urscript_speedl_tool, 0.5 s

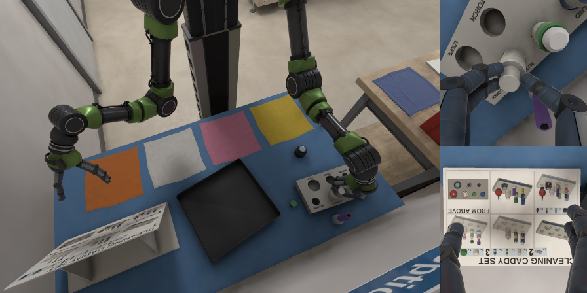R -476 681 214, 21 83 -51, 89 5 44, 126, tips 0 -75 146, 12 74 147, -12 74 147. L 452 823 231, -6 100 3, 78 7 -62, 21, tips 0 17 144, 12 -20 146, -12 -22 147. Base. Camera 1738, -2 88 47, 100 3 0

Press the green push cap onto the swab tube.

speedl(in_tool([0.000, 0.000, 0.000, 0.00, 0.00, 0.00]), a=5) # right
rq_move(0) # right
set_thumb([0.000, 0.000, 0.000]) # right
set_index([0.000, 0.000, 0.000]) # right
set_middle([0.000, 0.000, 0.000]) # right
speedl(in_tool([0.000, 0.000, -0.003, 0.00, 0.00, 0.00]), a=5) # left
rq_move(176) # left
set_thumb([0.000, 0.018, 0.003]) # left
set_index([0.000, -0.010, 0.000]) # left
set_middle([0.000, -0.010, -0.002]) # left
set_base([0.000, 0.000, 0.000])
